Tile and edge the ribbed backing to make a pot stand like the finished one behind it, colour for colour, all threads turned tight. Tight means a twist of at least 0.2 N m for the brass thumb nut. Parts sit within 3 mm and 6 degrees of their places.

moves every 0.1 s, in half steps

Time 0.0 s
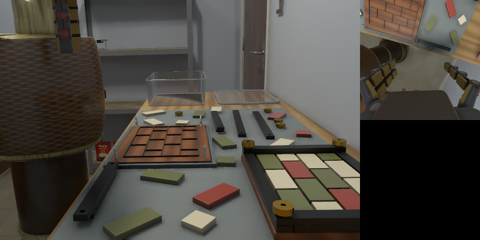C513 R453499401499600501528501404132e422352465

R497496503
R497500503
R497512500e501518496
R497528500e501534496
R496542502e501546496
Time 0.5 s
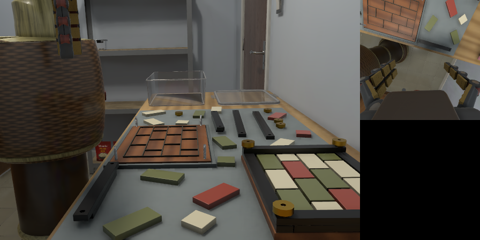C513 R453502401499600501528501404132e422355464

R497550503e504550493
R497550503e504550493
R497544503e503548494
R497538500e500544497
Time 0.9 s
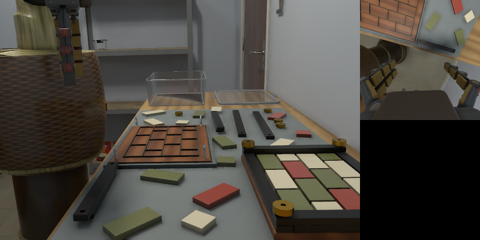C513 R453512401499600501528501404132e422365464

R496538502e500544497
R499542501e501546496
R499540501e501546496
R499540501e501546496
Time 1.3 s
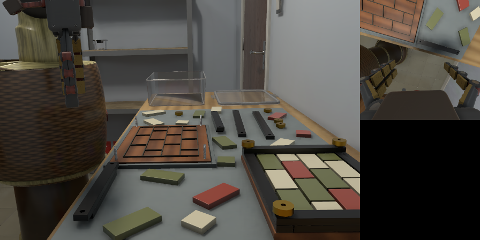C513 R453521401499600501528501404132e423374463

R497538500e500544497
R496538502e500544497
R497530503e499540501
R497516503e499528504
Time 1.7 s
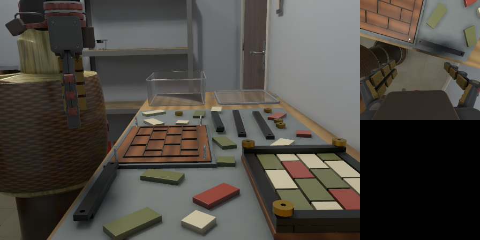C513 R453529401499600501528501404132e422382464

hold
hold
hold
hold
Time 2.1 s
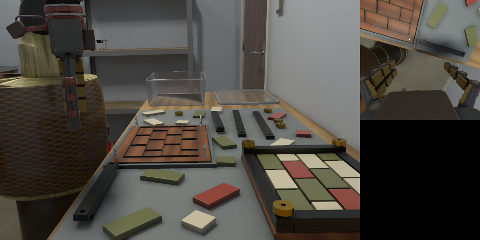C513 R453530401499600501528501404132e422383465

hold
R516500498500508500460
R537504496500518500460
R561508491499526499460
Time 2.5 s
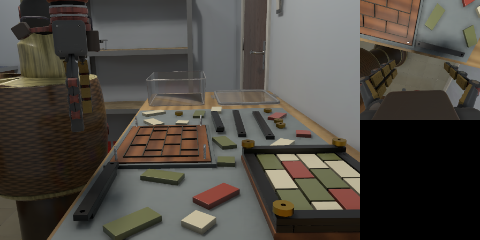C513 R456531401499600501522501403132e424384464

R575512491499532499500
R582514489499536499460
R580516490500538497460
R580518490500538497460
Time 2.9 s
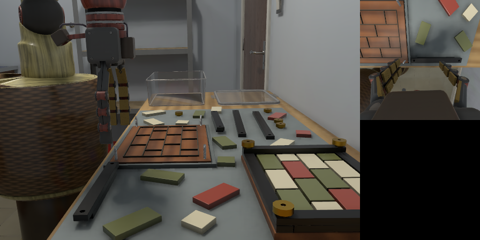C513 R473534398499600500498500400107e433390460

R579520489500536497460
R576526489499536499460
R568534492499534499460
R548536496500528497500
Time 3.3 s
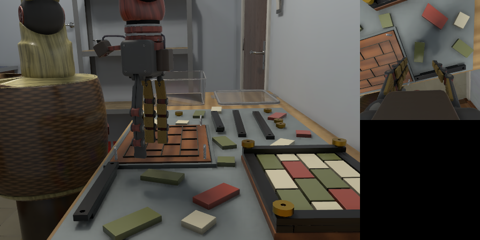C513 R488540396499600500472500404070e443397456

R525532496500520497500
R507520498
R499512501
R499504501
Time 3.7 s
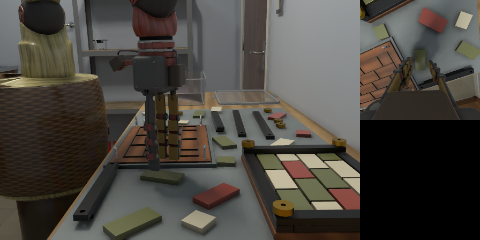C513 R492546396500600500463500407048e446401453

R499502501499500499500
hold
hold
hold
R496496502
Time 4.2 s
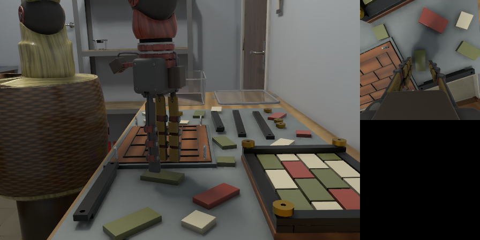C513 R492546396500600500464500407048e446401453

hold
R494494503
R494492503
hold
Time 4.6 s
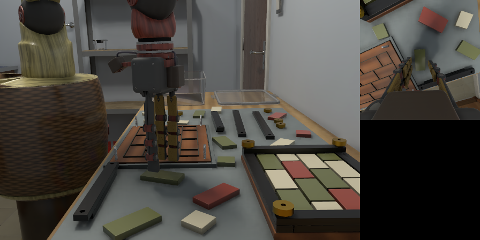C513 R492546396500600500464500407048e446401454

hold
hold
R500506500
R501514499
R500520500
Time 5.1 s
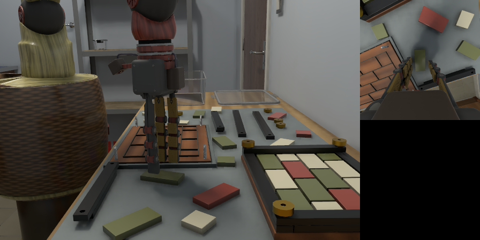C513 R492548396500600500464500407048e447402453

R499518499
R496514502
R497508500
hold
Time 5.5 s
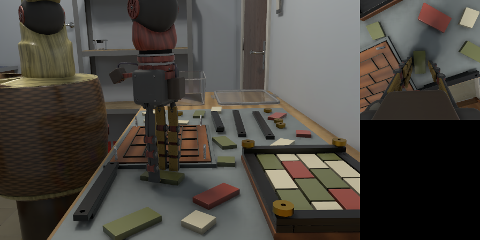C513 R492551395500600500464500407048e448404451

R499498501
R499496501500500500474
hold
hold
hold
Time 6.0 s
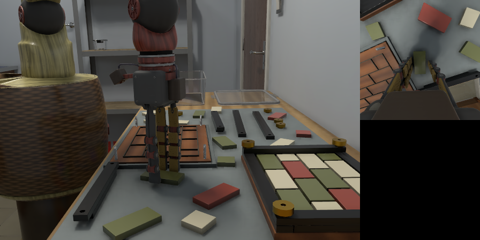C513 R492551395500600500464500407046e448405451

hold
hold
hold
hold
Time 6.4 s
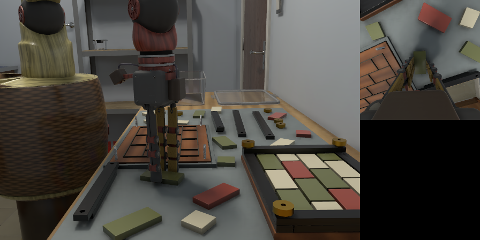C513 R492551395500600500464500407035e448405451

hold
hold
hold
hold
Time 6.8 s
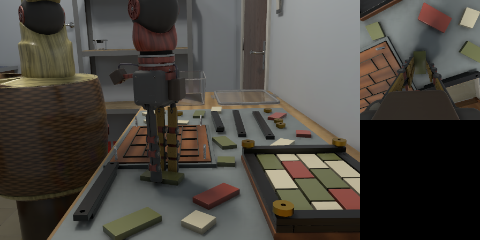C513 R492551395500600500464500407035e448405451

hold
hold
R499496501
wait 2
R499480504500506500500
R497462506500512500500
R496450516500524500500
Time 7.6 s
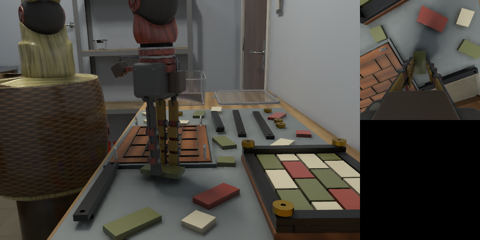C513 R492548396500600500460500408035e447402453

R494454527500532500500
R491460538500538500500
R491468544501538499500
R490476548501538499500
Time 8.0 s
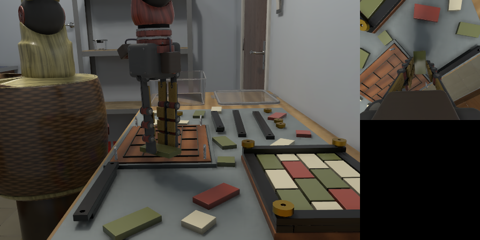C513 R491541402500600499438500421035e444396459

R490480551503538500500
R489484553501538501500
R490488554500538500500
R490490554500538500500
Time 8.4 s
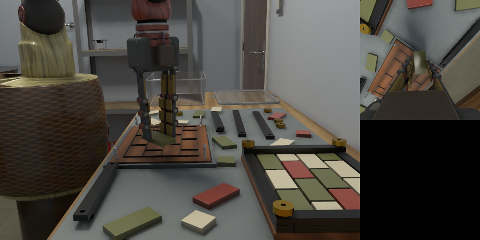C513 R490538414500600499418500443035e442391466

R490492554501538499500
R489494553501538499500
R489498553501538499500
R490500554503538500500
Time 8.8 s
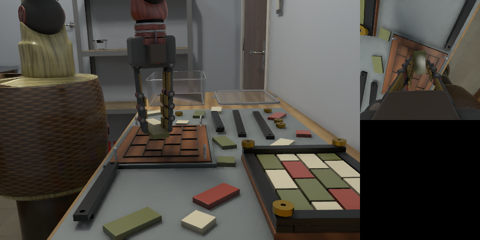C513 R488538425500600500405500468035e440387472

R490506554501538501500
R490510551500538500500
R489516550501536499500
R493522537501532499500
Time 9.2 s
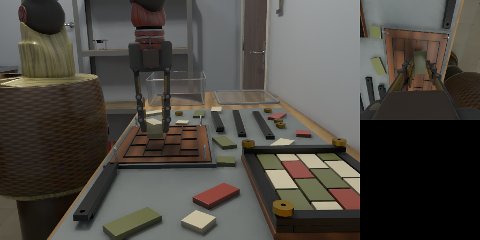C513 R486540434500600500400500491035e440386476

R494526524501526499500
R498520511500514500500
R497512506
R499502501500500500500
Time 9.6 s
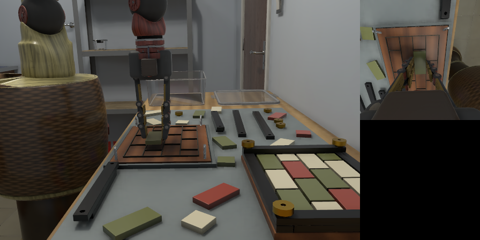C513 R486545437500600500400500503035e442388476

hold
R497496500
hold
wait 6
R499504501
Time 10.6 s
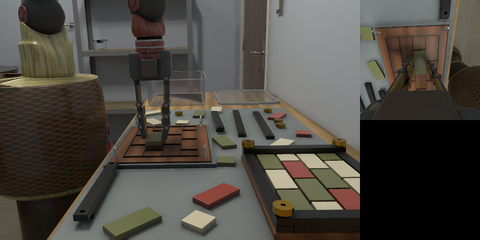C513 R486545437500600500400500503035e442388475

R500512500
R500512500
R499506501
R497504503
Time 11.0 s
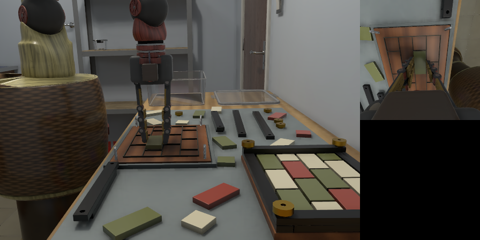C513 R486547437500600500400500503035e444390474

R497506503
hold
hold
R497502503
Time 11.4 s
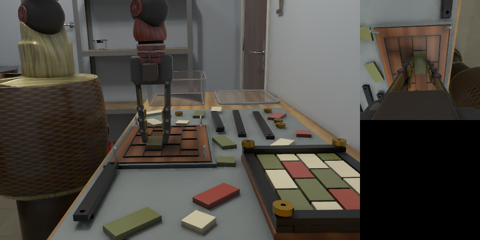C513 R486547437499600499400499503035e444390474

R497498506
hold
R497500506
R497500500
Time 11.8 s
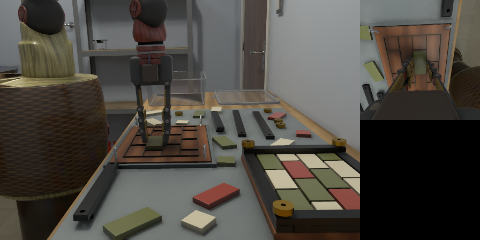C513 R486548437500600500400500503035e444390474

R497502500
hold
hold
R497500500499500499510
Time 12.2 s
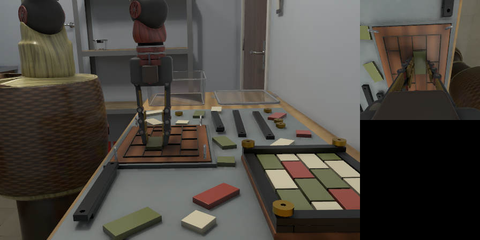C513 R486548437500600500400500503035e444390474

R497500500499500499509
hold
hold
hold
hold
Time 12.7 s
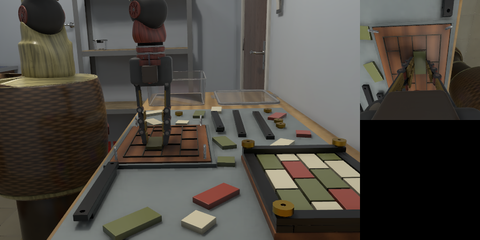C513 R486548437500600500400500503035e444390474

hold
hold
R497496503500500500500
R497496503
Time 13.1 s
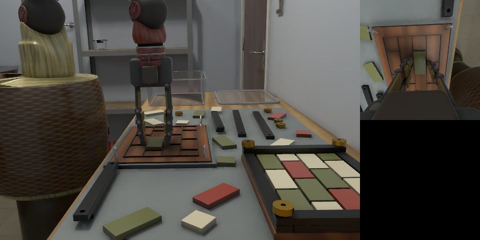C513 R486549437500600500400500503044e444390474

hold
hold
R499476501
R500456511500502500500
R510446539499504499500
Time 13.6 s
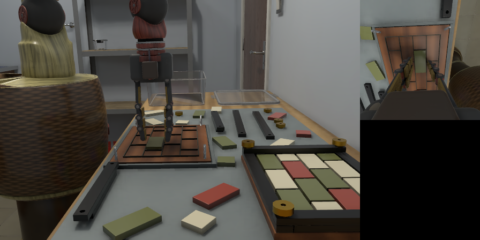C513 R486545438500600500400500503044e442388476

R516454576500508500500
R526468601500510500500
R530480611501510501500
R532490612503510500500
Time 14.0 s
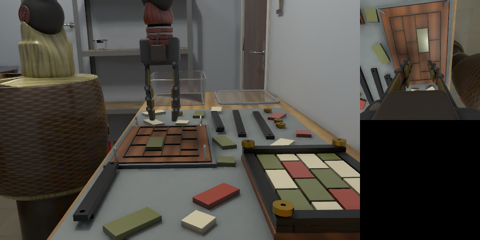C513 R491538453500600499400500508044e441382488

R532496612503510500500
R530502614501510499500
R529508615501510499500
R529514609503510500500
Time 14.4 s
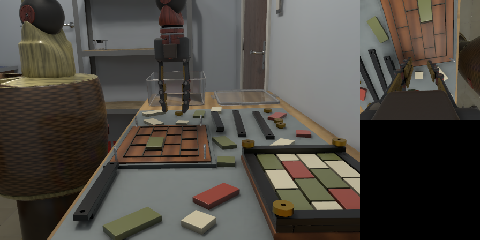C513 R497538476500600499401500515044e444382499

R527520600504510498500
R519528570504508498500
R510532542501506499500
R503524517
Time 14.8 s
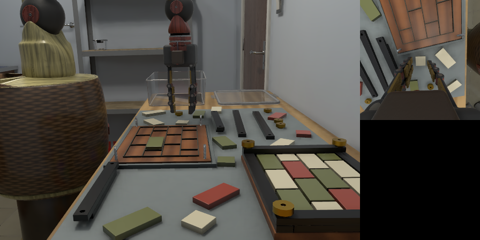C513 R502544493500600499402500522044e450385504

R499514504
R497504500
hold
R499498501
